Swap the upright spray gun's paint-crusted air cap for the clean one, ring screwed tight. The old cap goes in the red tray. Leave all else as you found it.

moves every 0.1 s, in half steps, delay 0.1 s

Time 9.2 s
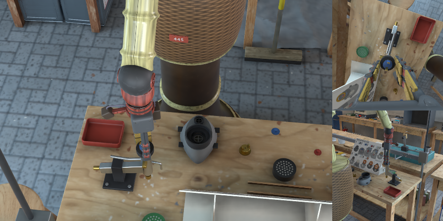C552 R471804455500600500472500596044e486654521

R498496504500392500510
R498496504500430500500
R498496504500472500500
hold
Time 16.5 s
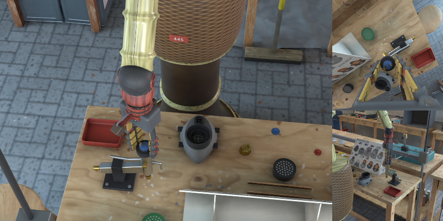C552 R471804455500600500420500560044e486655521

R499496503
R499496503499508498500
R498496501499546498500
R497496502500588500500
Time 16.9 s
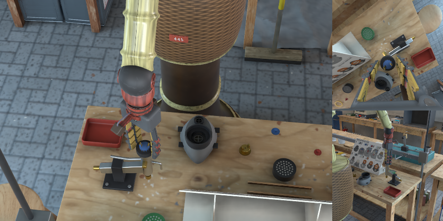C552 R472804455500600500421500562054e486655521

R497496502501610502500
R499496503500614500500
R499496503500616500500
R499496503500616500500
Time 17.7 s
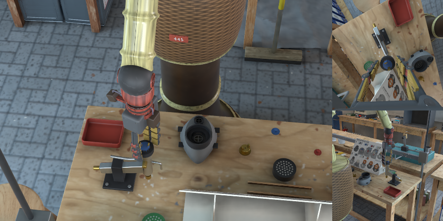C552 R471804455500600500558500581054e486655521

R499496503500614500500
R499498503500614500500
R498496504500614500500
R498496504500616500500
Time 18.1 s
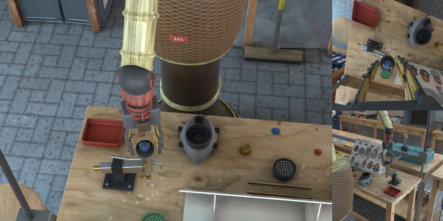C552 R471804455500600500599500513054e486654521

R499496503500616500500
R499498503502614499500
R498498501502614499500
R498496501500616500500
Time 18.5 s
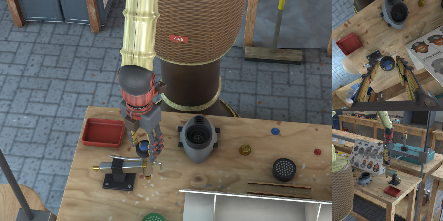C552 R471804455500600500577500436054e486654521

R499496503500616500500
R499496506500614500500
R498498504500614500500
R499496503500614500500
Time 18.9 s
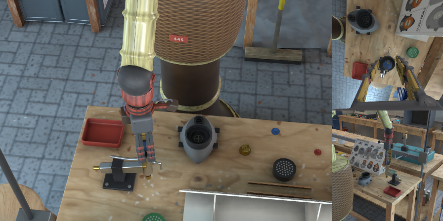C552 R471804455500600500505500400054e486654521

R499496503500614500500
R499496503500608500481
R499498503500576500500
R498498501500538500500
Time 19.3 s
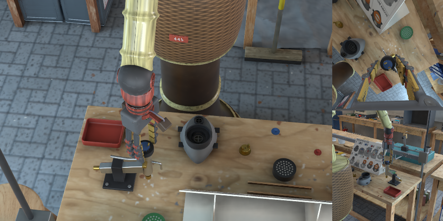C552 R471804455500600500431500427054e486654521

R498496501500512500500
hold
R499496503
hold
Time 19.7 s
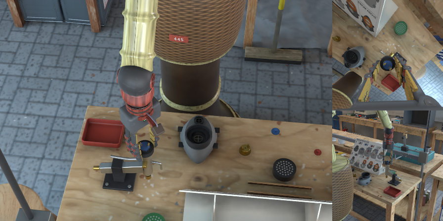C552 R471804455500600500420500440045e486654521

hold
hold
hold
hold
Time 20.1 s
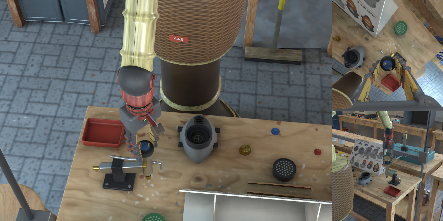C552 R471804455500600500420500440044e486654521

hold
R500496504
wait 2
R500496504500484500500
R500496504500464500500
R500496504500432500500
R500496504499404498500
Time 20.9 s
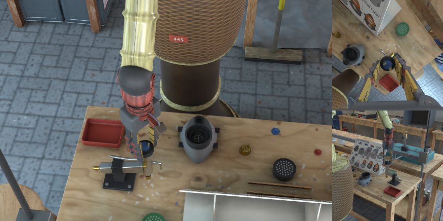C552 R471804455500600500427500431044e486654521

R500496504499388498500
R500496504500386500500
R500496504500386500500
R500496504500386500500
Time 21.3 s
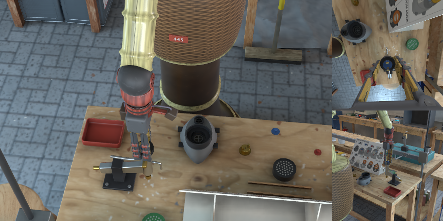C552 R471804455500600500491500400044e486654521

R500496504499384498500
R500496504499384498500
R500496504499384498500
R500496504499386498500
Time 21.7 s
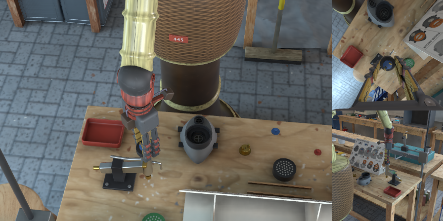C552 R471804455500600500567500425044e486654521

R500496504499386498500
R500496504499386498500
R500496504499386498500
R500496504499386498500
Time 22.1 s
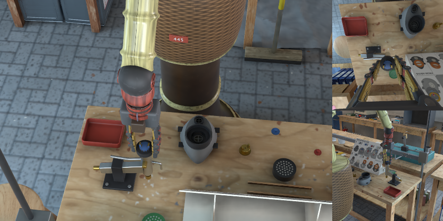C552 R471804455499600500600501497044e486654521

R499496503499384498500
R499496503499384498500
R499496503501386497500
R499496503502388499500
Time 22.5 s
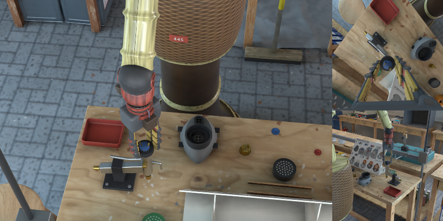C552 R471804455500600500570501571044e486654521

R500496504500386500500
R500496504500386500500
R500496504500386500500
R500496504500386500500
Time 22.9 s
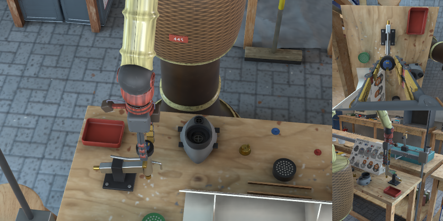C552 R471804455500600500497500600044e486654521

R500496504500386500500
R500496504500394500510
R500496504500432500500
R500496504500472500500
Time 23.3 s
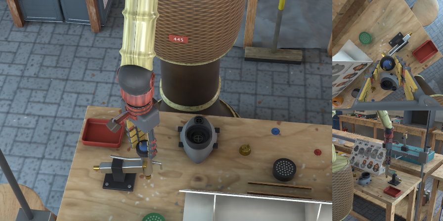C552 R471804455500600500426500568044e486654521

hold
hold
hold
R498496501500508500500
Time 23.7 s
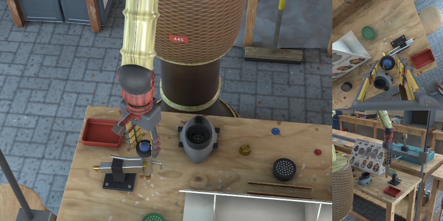C552 R472804455500600500418500558055e486654521

R498496501500546500500
R498496501500588500500
R499496503500610500500
R499498503500614500500
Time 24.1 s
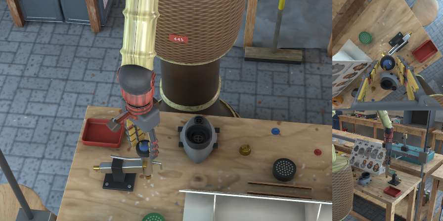C552 R471804455500600500440500580054e486654521

R499498503500616500500
R498498501500616500500
R498496501500616500500
R498496504500614500500
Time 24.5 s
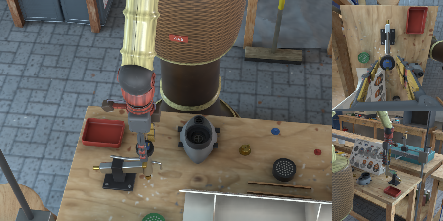C552 R472804455500600500518500598054e486654521

R498496504500614500500
R499496503500614500500
R499496503502616499500
R499496503502616499500
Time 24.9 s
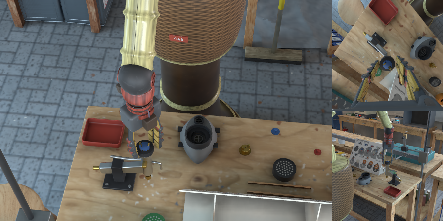C552 R471804455500600500584500554054e486654521

R497498502500614500500
R498498504500614500500
R500498504500616500500
R499496503500616500500
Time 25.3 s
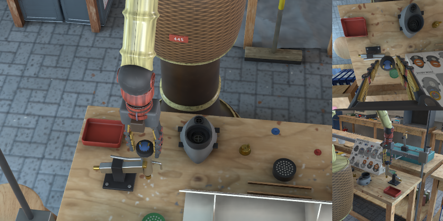C552 R471804455500600500597500474054e486654521

R499496503500614500500
R498496501500614500500
R499496503500614500500
R499496503500616500500
